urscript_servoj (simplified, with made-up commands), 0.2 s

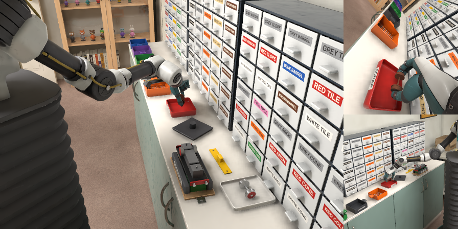R joints 40 -8 48 14 -42 -50, 677 -104 56, 31 -12 -94, 74 65 16, 48, tips 15 11 125, 24 73 125, 7 74 125, -10 43 56, -22 42 51. Torso joints 432. Base. Camera -227 -864 646, 65 58 -49, 66 -75 -2
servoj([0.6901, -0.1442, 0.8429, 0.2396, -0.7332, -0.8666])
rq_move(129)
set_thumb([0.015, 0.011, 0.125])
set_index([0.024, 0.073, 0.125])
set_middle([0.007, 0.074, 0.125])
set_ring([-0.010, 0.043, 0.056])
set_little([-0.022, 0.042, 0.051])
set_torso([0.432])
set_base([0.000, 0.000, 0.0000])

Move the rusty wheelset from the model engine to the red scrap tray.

servoj([0.7068, -0.1398, 0.7680, 0.2625, -0.6775, -0.8906])
rq_move(168)
set_thumb([0.017, 0.039, 0.120])
set_index([0.023, 0.060, 0.122])
set_middle([0.006, 0.060, 0.120])
set_ring([-0.010, 0.043, 0.055])
